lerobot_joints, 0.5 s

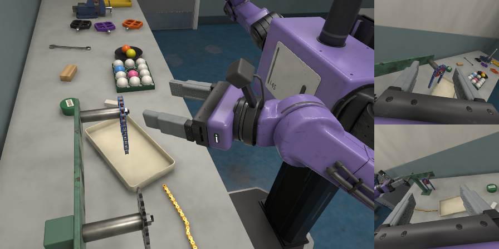R joints 146 101 96 144 -49 -73 -118, 348 -217 443, 79 54 -29, 47 -84 -28, 94. L joints 91 87 112 131 89 33 7, 505 186 371, 73 -66 -19, -65 -75 12, 72. Torso joints 656. Base. Camera 587 541 641, -24 -72 -65, -96 26 8
{"right_j1.pos": 146.2, "right_j2.pos": 100.5, "right_j3.pos": 95.7, "right_j4.pos": 143.9, "right_j5.pos": -48.6, "right_j6.pos": -73.3, "right_j7.pos": -117.9, "right_grip.pos": 100, "left_j1.pos": 90.9, "left_j2.pos": 86.6, "left_j3.pos": 112.0, "left_j4.pos": 130.7, "left_j5.pos": 88.5, "left_j6.pos": 32.6, "left_j7.pos": 6.9, "left_grip.pos": 77, "t1.pos": 656.4, "forward.pos": 0.0, "left.pos": 0.0, "turn_left.pos": 0.0}

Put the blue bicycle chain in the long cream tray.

{"right_j1.pos": 146.2, "right_j2.pos": 100.6, "right_j3.pos": 95.6, "right_j4.pos": 143.9, "right_j5.pos": -48.5, "right_j6.pos": -73.3, "right_j7.pos": -118.0, "right_grip.pos": 100, "left_j1.pos": 97.1, "left_j2.pos": 65.8, "left_j3.pos": 111.1, "left_j4.pos": 104.7, "left_j5.pos": 100.7, "left_j6.pos": 63.6, "left_j7.pos": -35.0, "left_grip.pos": 60, "t1.pos": 656.4, "forward.pos": 0.0, "left.pos": 0.0, "turn_left.pos": 0.0}
